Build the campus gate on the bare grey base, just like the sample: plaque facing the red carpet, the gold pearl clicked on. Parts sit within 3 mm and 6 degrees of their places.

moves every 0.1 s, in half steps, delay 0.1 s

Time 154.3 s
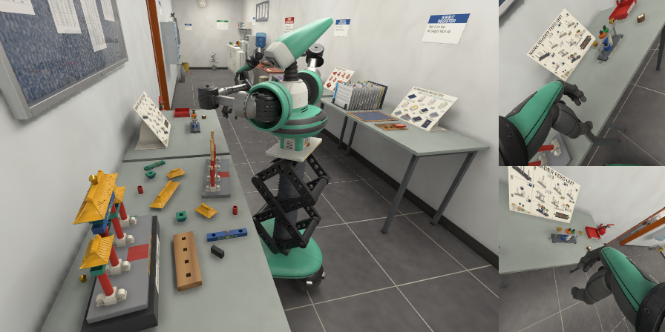C530 R492580656501600499411501546041t515519624i524575625m506575625r490540566l479539559e598529639 L477617604499600503597502475042t515482624i524424626m506424626r490460566l479461559e456568523

L446510397498466500500e472438426
L448510397498466498500e480446429
L448510397496466498500e483462425
L448512397496466498500e483484419
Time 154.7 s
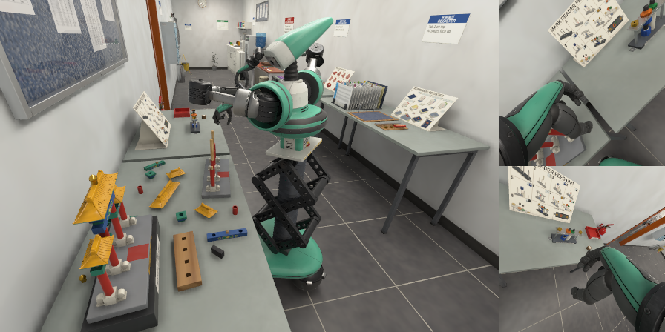C530 R492580656501600499411501546041t515519624i524575625m506575625r490540566l479539559e598529639 L466620583498600503600502497042t515482624i524424626m506424626r490460566l479461559e450558508

L446512397498466500500e486494414
L448512395498466500500
L448512397498466500500
L448512397498466500500
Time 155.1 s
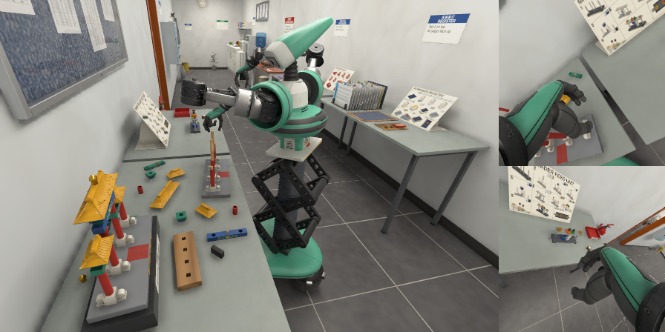C530 R492580657501600499411501546041t515519624i524575625m506575625r490540566l479539559e598529639 L455622562499600502598501521042t515482624i524424626m506424626r490460566l479461559e447556490

L448512397498466500500e507510408
L447512399498466500500e513504409
L447512399498466500500e518510412
L447512399498468500500e524510414
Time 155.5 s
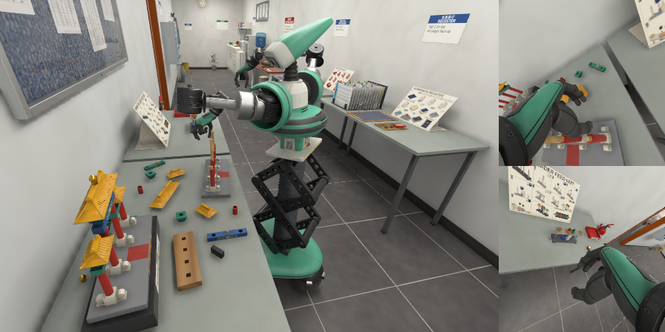C530 R492581656501600499411501546041t515519624i524575625m506575625r490540566l479539559e598529639 L444625542499600501590500544042t515482624i524424626m506424626r490460566l479461559e448558471

L450514397498468500500
L447510399498466500500
L447512399498466500500
L447512399498466500500
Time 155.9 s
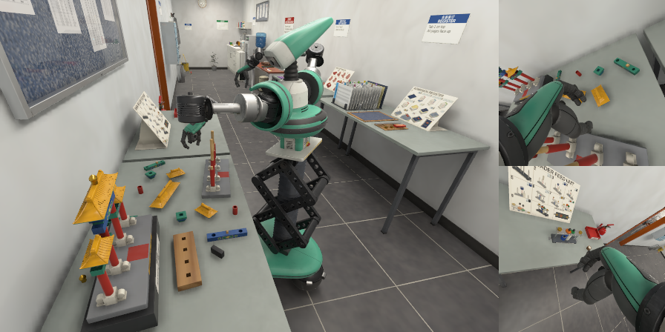C530 R492580656501600499411501546041t515519624i524575625m506575625r490540566l479539559e598529639 L433627521499600501578500563042t515482624i524424626m506424626r490460566l479461559e453561453

L448512397500468500500
L448510397500468500500
L450512397498466500500
L449512399498466500500
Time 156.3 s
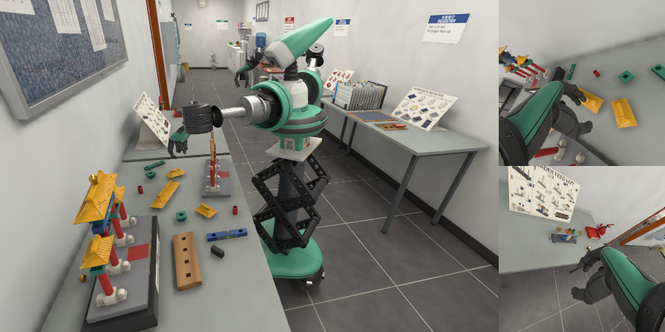C530 R492580656501600499411501546041t515519624i524575625m506575625r490540566l479539559e598529639 L422630500500600500561500579042t515482624i524424626m506424626r490460566l479461559e462565440

L447512401498466500500
L447510399500468500500
L447512399500468500500
L448512397500466502500
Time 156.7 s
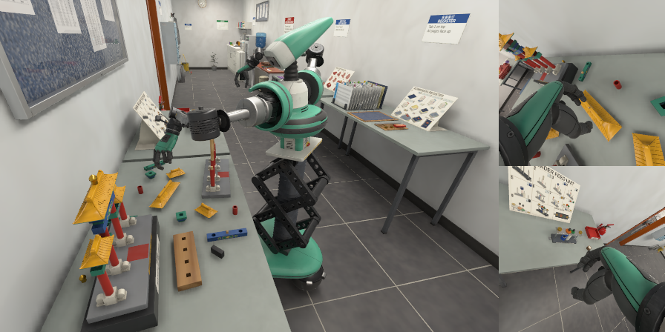C530 R492580656501600499411501546041t515519624i524575625m506575625r490540566l479539559e598529639 L411632480500600500540500591042t515482624i524424626m506424626r490460566l479461559e467567434

L447512399498466502500
L449510399498468500500
L447510399500468500500
L447512399500468502500
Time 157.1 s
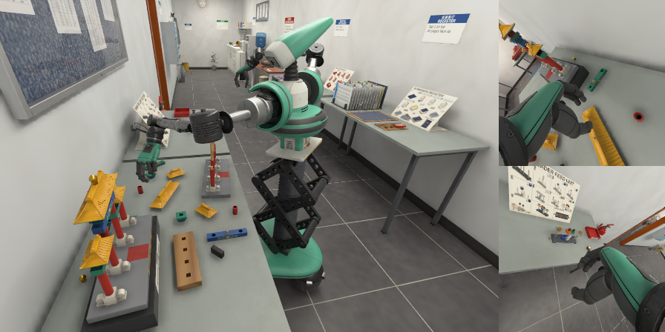C530 R492580656501600499411501546041t515519624i524575625m506575625r490540566l479539559e598529639 L401634462500600500521500598042t515482624i524424626m506424626r490460566l479461559e469567432

L447514401500468502500e475494521
L451520406498468500500
L454532416498468502500
L464550431498472502500
